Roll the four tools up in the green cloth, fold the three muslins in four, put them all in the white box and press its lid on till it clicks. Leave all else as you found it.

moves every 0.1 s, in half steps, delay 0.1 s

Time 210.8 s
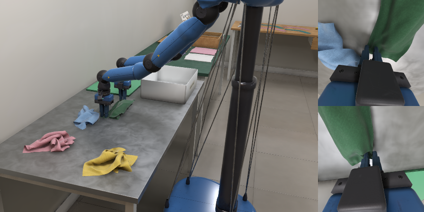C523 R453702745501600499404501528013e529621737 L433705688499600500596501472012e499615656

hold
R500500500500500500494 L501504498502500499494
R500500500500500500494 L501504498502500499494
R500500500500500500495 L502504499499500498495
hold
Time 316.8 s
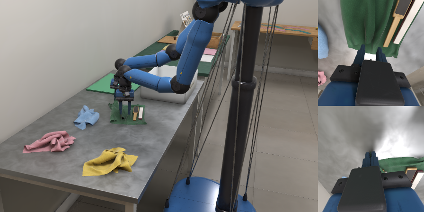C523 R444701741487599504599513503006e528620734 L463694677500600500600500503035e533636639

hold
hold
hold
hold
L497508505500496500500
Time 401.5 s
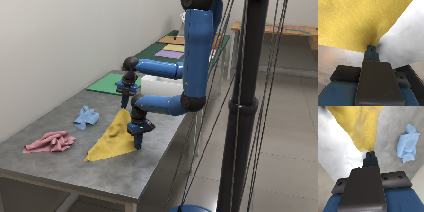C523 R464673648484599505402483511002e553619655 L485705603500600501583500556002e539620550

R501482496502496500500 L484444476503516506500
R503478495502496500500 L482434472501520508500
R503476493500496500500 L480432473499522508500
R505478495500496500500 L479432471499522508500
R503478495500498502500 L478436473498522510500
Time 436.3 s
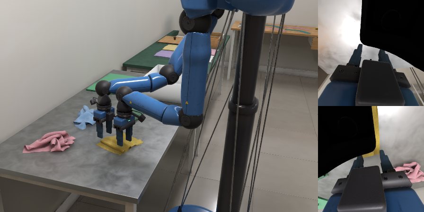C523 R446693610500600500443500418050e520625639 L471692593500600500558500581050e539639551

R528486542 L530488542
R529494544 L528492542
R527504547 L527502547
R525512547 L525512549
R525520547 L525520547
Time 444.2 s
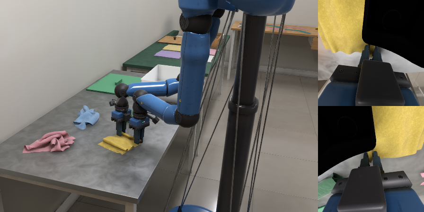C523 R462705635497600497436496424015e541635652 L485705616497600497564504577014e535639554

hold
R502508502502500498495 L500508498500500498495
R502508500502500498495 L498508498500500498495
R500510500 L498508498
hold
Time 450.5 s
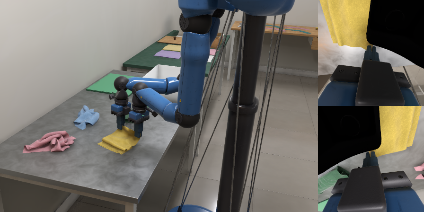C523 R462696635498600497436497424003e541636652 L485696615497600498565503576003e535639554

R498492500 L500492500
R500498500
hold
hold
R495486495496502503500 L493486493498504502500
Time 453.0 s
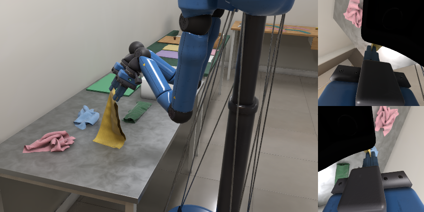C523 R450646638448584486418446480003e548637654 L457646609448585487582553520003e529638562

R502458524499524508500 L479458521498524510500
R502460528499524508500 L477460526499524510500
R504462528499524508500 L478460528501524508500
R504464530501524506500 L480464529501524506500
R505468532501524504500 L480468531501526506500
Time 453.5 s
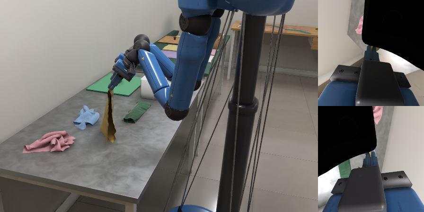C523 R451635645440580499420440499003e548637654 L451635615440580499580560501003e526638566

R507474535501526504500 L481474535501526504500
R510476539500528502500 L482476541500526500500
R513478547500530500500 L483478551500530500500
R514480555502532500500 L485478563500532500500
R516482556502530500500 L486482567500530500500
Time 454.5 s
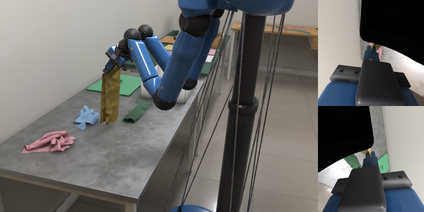C523 R456625668445579526429439535003e544636655 L443625641445579527571561465003e514632579

hold
hold
hold
hold
hold
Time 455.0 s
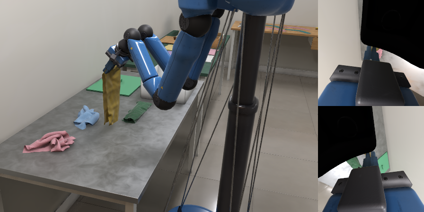C523 R457625668445579527429439535003e544636655 L443624641445579527570562464003e513632580

hold
hold
hold
hold
hold
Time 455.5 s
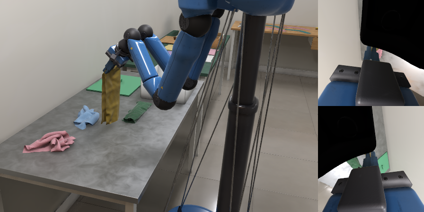C523 R456625668445579527429439535003e544636655 L443624641445579527570561464003e513632580

B500498500
B501492500
B501482500
B502472500
R502502512498500500500 B503463500
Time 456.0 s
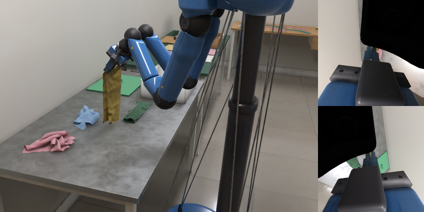C523 R457624672445579528429438535003e544636659 L444624645445579528571562465003e514632583

B503456500
R501500508 B503450500
B504446500
B505444500
B504444500
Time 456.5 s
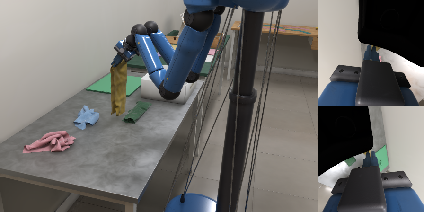C523 R463624700445579527429439535003e549636684 L450624672445579527570562464003e520632608

B504445500
B504448500
B503453500
L499498496 B502460500
B502468500
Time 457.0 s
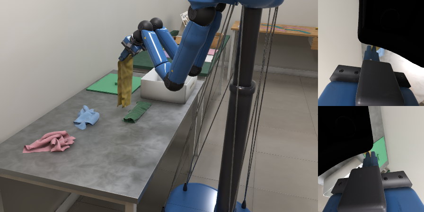C523 R469625729445579527429439535003e556636713 L456625701445579527570561464003e526632637

B502477500
B501487500
hold
hold
hold
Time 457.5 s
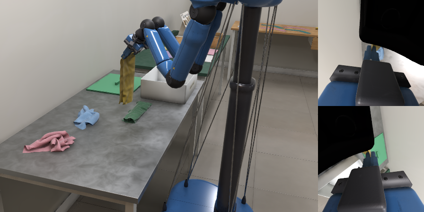C523 R471625737445579527429439535003e558636723 L458624709445579527570561464003e528632648

hold
hold
hold
hold
hold
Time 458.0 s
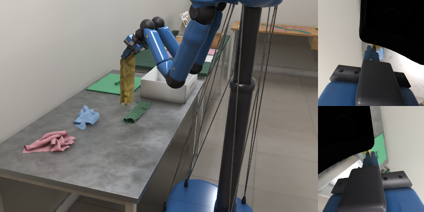C523 R471625736445579527429439535003e558636723 L458624709445579527570561464003e528632648

hold
hold
hold
hold
hold
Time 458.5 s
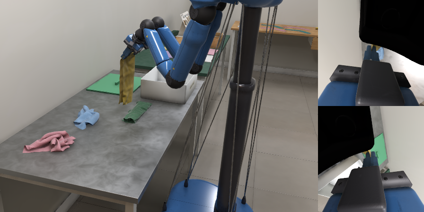C523 R471624736445579527429439535003e558636723 L458624709445579527570562465003e528632648

hold
hold
hold
R500510500 L498510500
R498522500500500498500 L496524501500500498500
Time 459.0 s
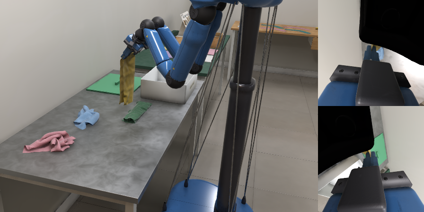C523 R471625736445579527429439535003e558636723 L458625709445579527570562465003e528632648

R496532501499500496500 L496532501499500496500
R494536501 L494536501497500496500
R492536501498502498500 L490536501
R490532501497502496500 L488532502500500498500
R489528506 L486528504499500496500
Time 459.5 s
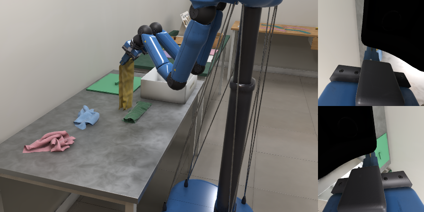C523 R469634736447581526428441536003e562637723 L456634709447581526572559464003e529633645

R485524508500500498500 L483526509
R481524509 L481524511500500498500
R477522511498500498500 L479522511498500498500
R477522511 L477520511
R476522514500500498500 L475522512500500498500
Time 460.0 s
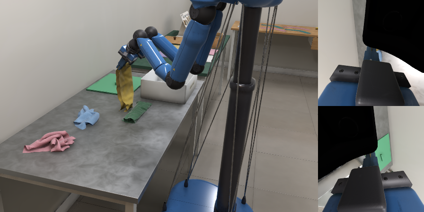C523 R464641739449582526427443537003e561637724 L450641712449582525574557463003e528633646

R476524514 L475524512500500498500
R475524512500500498500 L475524512500500498500
R475526512498500498500 L476526514
R474526514 L474526514500500498500
R472526516500500498500 L472526514498500498500
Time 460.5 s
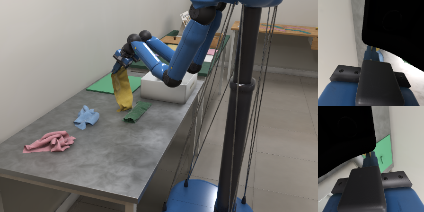C523 R457648743451584525426445538003e557636725 L443648715451583525575555463003e524631648

R470526517 L470526515
R470528515500500498500 L468528515500500498500
R470528515 L468528517
R468526515 L470528517
R470528517498500500500 L470526515
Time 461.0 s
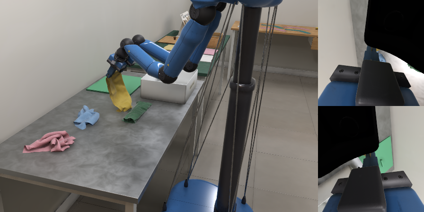C523 R448656747452584525425446538003e551634726 L434656720452585524576553463003e519628652

R470526517 L470526515
R470528517500500500500 L470526517
R468530517 L468530517
R464532517 L464534517
R462534518 L462534518
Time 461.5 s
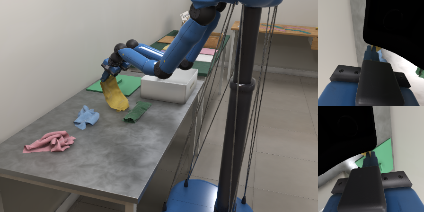C523 R439665752453585524424447538003e545632728 L425665724452585524576553463003e513623656

R462536520 L462534520
R462534520 L462534520
R466532517 L464534517
R470528515 L470530515
R476524514 L476522514500500500500
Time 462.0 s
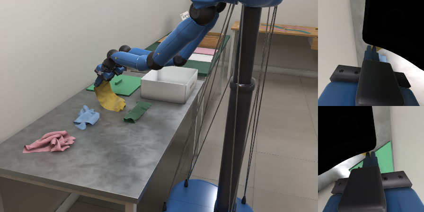C523 R429674757453585524424447538003e536628731 L415675729452585524576553462003e503614662

R483516511 L481514509
R489510506 L489510506
hold
R500500500
hold
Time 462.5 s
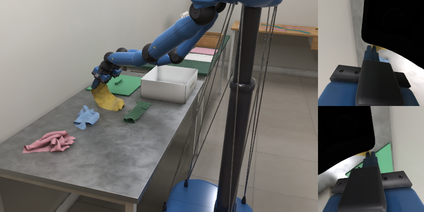C523 R425678759453585524424447538003e532625732 L411678731452585524576553463003e497606667

hold
hold
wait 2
R500500502
hold
hold
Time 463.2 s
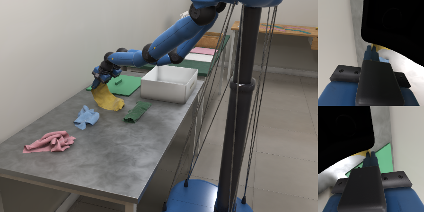C523 R425678759453585524424447538003e532625732 L411678731452585524576553463003e497606667

hold
R502486498 L500488500
R504474497 L502474498
R508466497500498500500 L506464497
R510458497 L510458497
R510452497 L510452497
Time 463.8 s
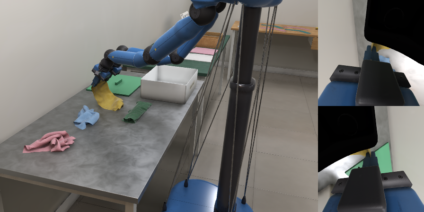C523 R425674759452585524424447538003e533625732 L411674731452585524576553463003e499609665

R509452495502500502500 L509452495
R511454494 L510454497500502502500
R511456494 L511456494
R513454492 L513456494
R517452491500500502500 L517454491
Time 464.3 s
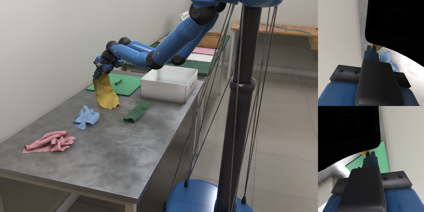C523 R428660757451584524425446537003e535626731 L414660730452584525575554462003e503614663

R521452491 L521452489500500502500
R523452489 L523452489
R521456489 L521456489
R519462491 L517460491
R513472492500500502500 L513472494
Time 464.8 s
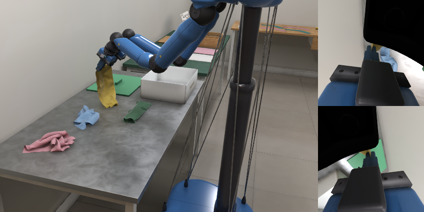C523 R434647754450583524425445537003e537628730 L420647727451583525574555462003e507617660

R509482495 L510484497
L506492497500500502500
hold
R500498500
hold
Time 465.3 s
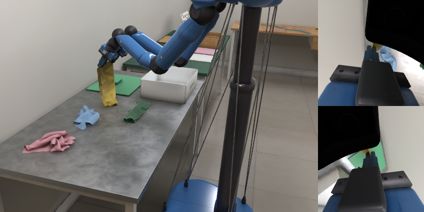C523 R436643753450583525426444537003e538628730 L422643726450583525574556462003e508619660

hold
hold
L500498502
hold
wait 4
R500496500 L500494500
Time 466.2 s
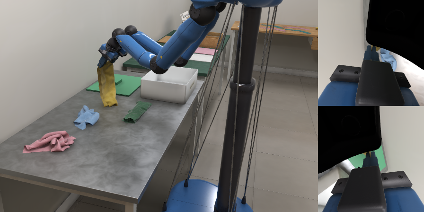C523 R436643753450583525426444537003e537628730 L422643726450583525574556462003e508618660

R500482500e498482500 L500482500e498482500
R500466500e500464500 L500466500e500464500
R502452500e498456500 L502454500e498454500
R504448499e496456501 L502448500e498456502
R502450500e496456501 L502448500e498456502
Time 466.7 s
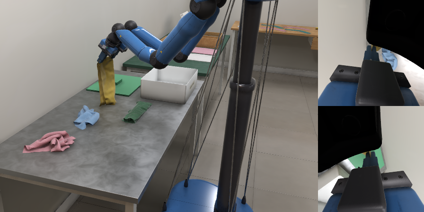C523 R436635753450583525426444537003e537622730 L422635726450583525574556462003e508612660

R500458500e498458500 L502456500e500458500
R500462500e500460500 L500462500e500460500
R500470500e502462500 L500472500e502462498
R500486498e504476499 L500486500e502476498
hold
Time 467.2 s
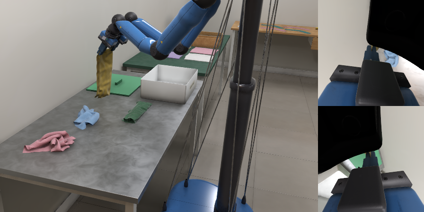C523 R436624753450583525426444537003e537610730 L422624726450583525574556462003e507600660

hold
hold
hold
hold
hold
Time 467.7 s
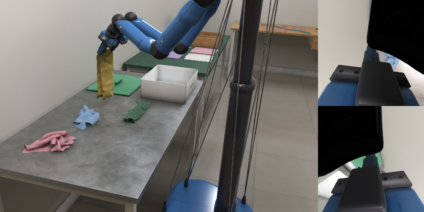C523 R436624753450583525426444537003e537609730 L422624726450583525574556462003e508600660

R511498492 L513498490500498500500
R522498485500498498500 L525498480500498498500
R533498475 L534498473500498498500
R540498470500496498500 L542498470500496498500
R545500465500496498500 L549500464498496498500
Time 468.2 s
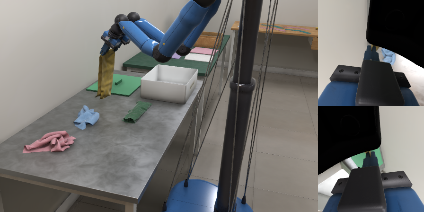C523 R441624749450583524425445536003e541611729 L428624722451583524575555464003e511603657

R549500460500496498500 L553500460498496498500
R553500460500496498500 L558500455500494498500
R556500457499494496500 L562500452499494496500
R558498455499494496500 L563500450497494496500
R560498453497494496500 L567500450497494496500
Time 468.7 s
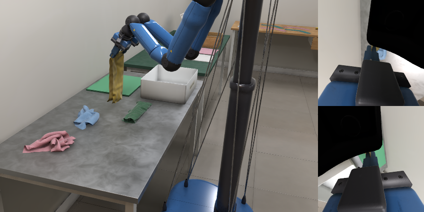C523 R456624738451585521422447532003e552616725 L444624710451585521578553467003e522611649

R561500450497494496500 L567500450497494496500
R561500450 L567500450497494496500
R560500453500496498500 L567500450499494496500
R558500455499494496500 L564500452499494496500
R554500458499494496500 L560500455497494496500
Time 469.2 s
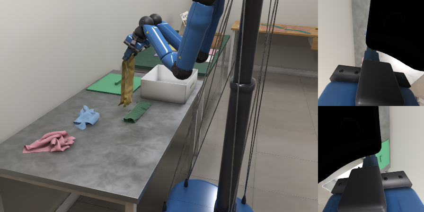C523 R473624725452586518419449529003e565619723 L463624696452586518581551471003e534617638

R551500460497496496500 L556500457498494498500
R547500465497496496500 L551502460498496498500
R542500468500496498500 L545500465500496498500
R534500473500496498500 L540500472500496498500
R529500478 L533500477
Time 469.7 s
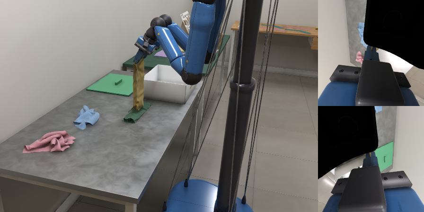C523 R486624715453587515417451526003e575620723 L477624686453587515583549474003e545620628

R520500483 L522500483498498498500
R511500490 L511500490
R504500497498498498500 L504500497
R500500500 L502500500
R500500500500500500500
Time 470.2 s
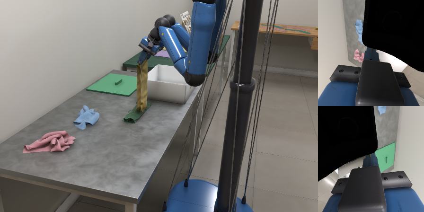C523 R490624712454588514416452525003e578620724 L481624682453587513584549475003e548620624

hold
hold
hold
hold
B494498500
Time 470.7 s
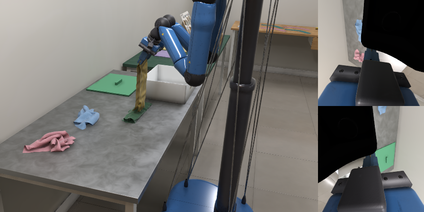C523 R490624711454588514416452525003e578620724 L481624682453587513584549475003e548620624

B483496500
B471493499
B461491499
B452489499
B446487499
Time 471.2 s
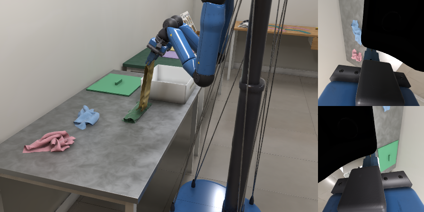C523 R504625711454588514416452525003e590620723 L495624682454588513584548475003e560620623

B442486499
B439485499
B439485499
B441486499
B446487499
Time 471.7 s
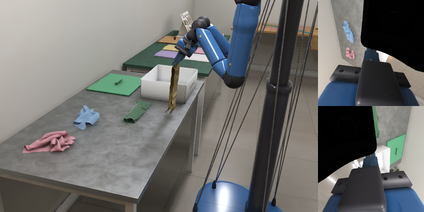C523 R539624710454588514416452526003e623620721 L530624681453587514584549474003e593620622

B452489499
B461491499
B471493499
B483495500
B493498500
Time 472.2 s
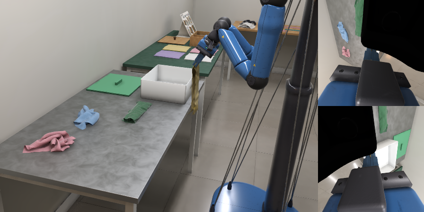C523 R563624709454587515417451526003e649620720 L554623680453587514583549474003e618620621

hold
hold
hold
hold
hold
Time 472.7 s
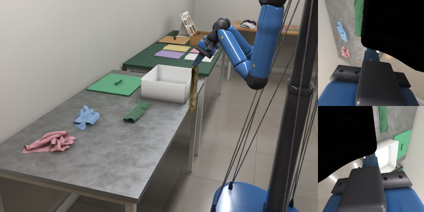C523 R562624709454588515416452526003e650620720 L553624680454588514584548474003e620620621

hold
hold
hold
hold
hold
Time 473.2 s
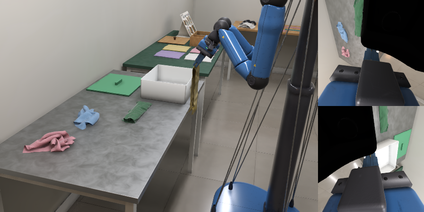C523 R563624709454588515416452526003e651620720 L554624680454587514583549474003e620620621

hold
hold
hold
hold
hold
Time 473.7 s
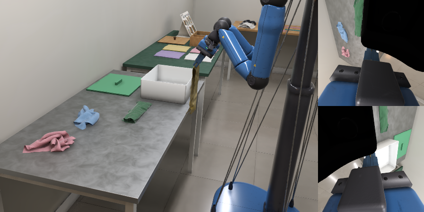C523 R563624709454588515416452526003e650620720 L554624680453587514583549474003e620620621

hold
hold
R502516498500500498500 L502516498500500498500
R501534496499500496500 L501534496499500496500
R499546494497500494500 L499548494499500494500
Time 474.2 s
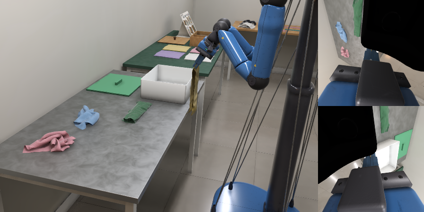C523 R563627709455588514416453526003e651620720 L554627679455588514584548474003e620620620

R499556492497498492500 L499556492499500492500
R499564492496498490500 L499562492496498490500
R499566492496500490500 L499566492496498490500
R499568494497500492500 L501570494498500490500
R499566496497498492500 L501568494498500490500
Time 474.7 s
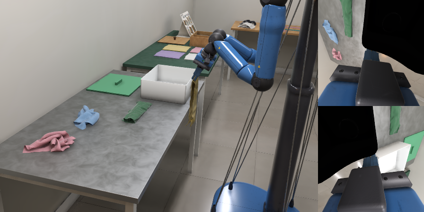C523 R562644707462592512412460527003e654620721 L553644677462592511588540474003e624620616

R501562496496500490500 L499562496496500490500
R500558498497500492500 L498556498497500492500
R492554501497500492500 L494554501499500492500
R488554504497500492500 L488554504499500492500
R481552505499500492500 L481552505497500492500
